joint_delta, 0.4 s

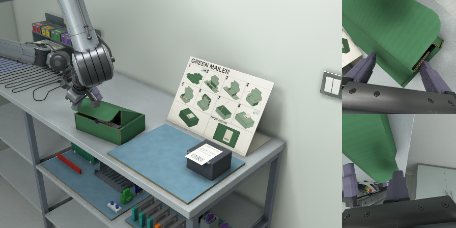R joints -17 36 -44 108 -20 -32 -20, 221 -58 1007, 23 53 -81, -96 0 -27, 0. L joints -10 8 -31 86 -24 -43 71, 330 -21 967, 24 -47 -85, -24 82 -52, 94. Torso joints 767. Base. Camera -709 -1158 1701, 73 51 -47, 57 -82 1

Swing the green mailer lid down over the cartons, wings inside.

R512494488488498505473501 L500501499497501503498501 B500500500
